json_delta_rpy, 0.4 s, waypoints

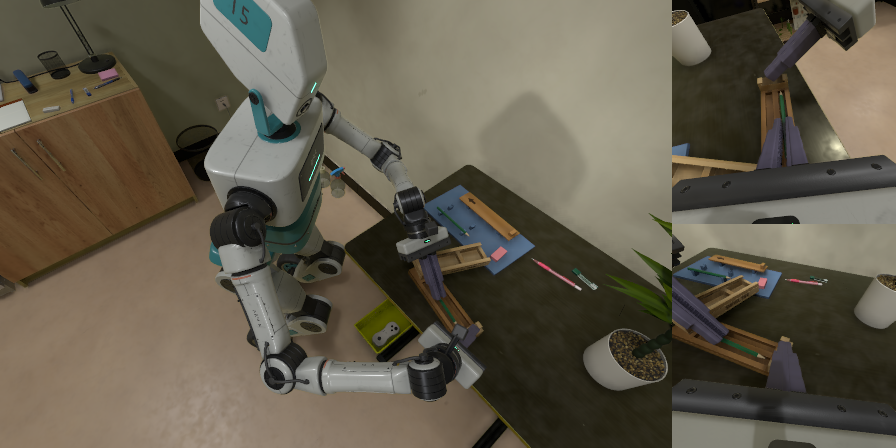R 601 -248 55, 49 66 -57, 81 -59 0, 0. L 517 -162 48, 45 -56 -69, -78 -63 0, 7. Base. Camera 358 -596 855, -16 59 -79, 97 23 -2

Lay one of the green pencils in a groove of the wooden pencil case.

{"right": {"position": {"x": -0.4, "y": -0.1, "z": -3.3}, "rotation": {"roll": -0.3, "pitch": 0.5, "yaw": 0.2}}, "left": {"position": {"x": 0.1, "y": -0.2, "z": -8.9}, "rotation": {"roll": 0.4, "pitch": 0.2, "yaw": 0.0}, "grip": 0.15}, "base": {"forward": 0.0, "left": 0.1, "turn_left": 0.0}}
